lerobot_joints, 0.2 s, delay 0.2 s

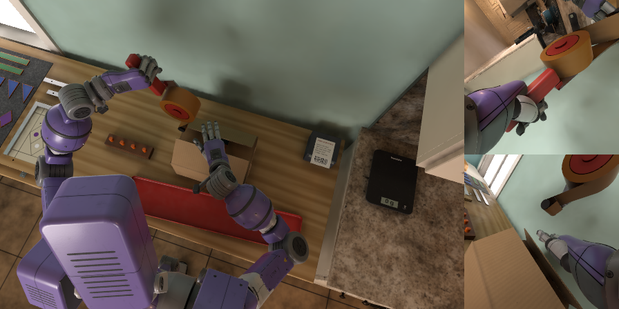R joints 65 32 -52 124 26 -77 34, 495 -14 211, 30 7 -95, 80 52 29, 32, tips 62 100 76, 27 144 97, 5 151 104, -17 144 99. L joints 76 45 -17 111 74 -46 -77, 591 176 541, 100 -9 -4, 8 98 -20, 0, tips 35 -74 95, 20 -43 112, 5 -32 75, -8 -24 76. Torso joints 479. Base. Camera 159 -184 1219, 33 10 -94, 31 -95 1
{"right_j1.pos": 65.5, "right_j2.pos": 31.6, "right_j3.pos": -51.8, "right_j4.pos": 124.2, "right_j5.pos": 25.7, "right_j6.pos": -76.7, "right_j7.pos": 34.0, "right_grip.pos": 34, "right_thumb_x.pos": 62.3, "right_thumb_y.pos": 100.1, "right_thumb_z.pos": 75.9, "right_index_x.pos": 26.6, "right_index_y.pos": 143.5, "right_index_z.pos": 97.1, "right_middle_x.pos": 4.6, "right_middle_y.pos": 151.2, "right_middle_z.pos": 104.2, "right_ring_x.pos": -17.5, "right_ring_y.pos": 143.8, "right_ring_z.pos": 98.9, "left_j1.pos": 75.8, "left_j2.pos": 44.8, "left_j3.pos": -16.6, "left_j4.pos": 110.5, "left_j5.pos": 74.0, "left_j6.pos": -45.8, "left_j7.pos": -77.4, "left_grip.pos": 0, "left_thumb_x.pos": 35.4, "left_thumb_y.pos": -74.1, "left_thumb_z.pos": 94.7, "left_index_x.pos": 20.2, "left_index_y.pos": -42.6, "left_index_z.pos": 112.0, "left_middle_x.pos": 5.3, "left_middle_y.pos": -32.3, "left_middle_z.pos": 74.6, "left_ring_x.pos": -8.0, "left_ring_y.pos": -23.9, "left_ring_z.pos": 75.7, "t1.pos": 478.6, "forward.pos": 0.0, "left.pos": 0.0, "turn_left.pos": 0.0}

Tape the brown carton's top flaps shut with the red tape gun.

{"right_j1.pos": 65.3, "right_j2.pos": 30.7, "right_j3.pos": -53.2, "right_j4.pos": 120.1, "right_j5.pos": 27.5, "right_j6.pos": -77.0, "right_j7.pos": 32.3, "right_grip.pos": 30, "right_thumb_x.pos": 56.3, "right_thumb_y.pos": 103.5, "right_thumb_z.pos": 74.9, "right_index_x.pos": 26.9, "right_index_y.pos": 144.0, "right_index_z.pos": 96.1, "right_middle_x.pos": 4.5, "right_middle_y.pos": 153.4, "right_middle_z.pos": 101.8, "right_ring_x.pos": -17.4, "right_ring_y.pos": 144.7, "right_ring_z.pos": 97.6, "left_j1.pos": 76.7, "left_j2.pos": 42.3, "left_j3.pos": -19.0, "left_j4.pos": 113.0, "left_j5.pos": 64.9, "left_j6.pos": -46.9, "left_j7.pos": -69.4, "left_grip.pos": 0, "left_thumb_x.pos": 36.7, "left_thumb_y.pos": -89.9, "left_thumb_z.pos": 74.4, "left_index_x.pos": 19.9, "left_index_y.pos": -36.4, "left_index_z.pos": 108.4, "left_middle_x.pos": 5.2, "left_middle_y.pos": -33.1, "left_middle_z.pos": 69.4, "left_ring_x.pos": -7.8, "left_ring_y.pos": -22.8, "left_ring_z.pos": 73.6, "t1.pos": 478.7, "forward.pos": 0.0, "left.pos": 0.2, "turn_left.pos": 0.0}
